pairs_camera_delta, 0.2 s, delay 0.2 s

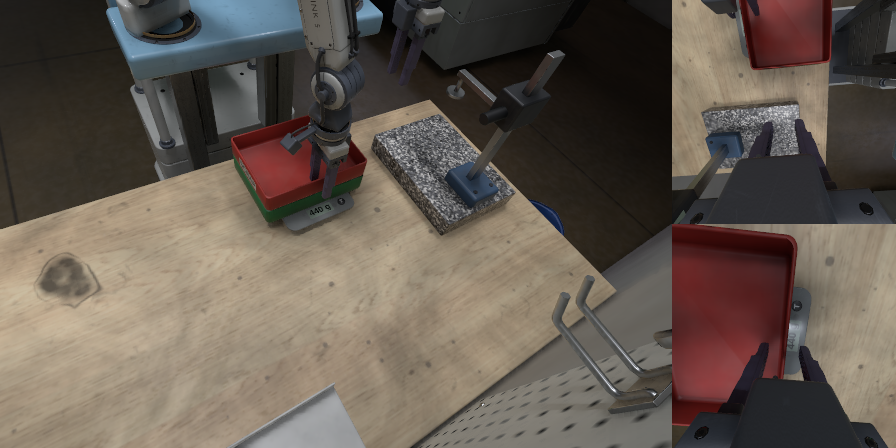R -32 -83 765, -14 54 83, 52 75 -41, 40. L 123 -297 727, -14 54 83, -51 -76 41, 28. Camera 684, 14 -54 -83

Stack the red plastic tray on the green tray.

R: position x=+14 y=-30 z=-61 rotation rx=+0.0 ry=+0.0 rz=+0.1 | L: position x=+0 y=+0 z=+0
